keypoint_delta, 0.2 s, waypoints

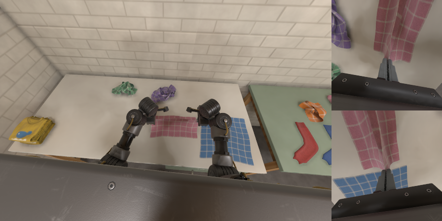R 208 689 370, 0 98 22, 3 -22 97, 2. L -81 690 380, 0 98 22, -3 22 -98, 2. Base. Head 6 57. Camera 1597, 0 84 54, 100 0 0

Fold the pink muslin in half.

R489482494502496517502496507 L489482494502496517502496507 B500500501 E504502
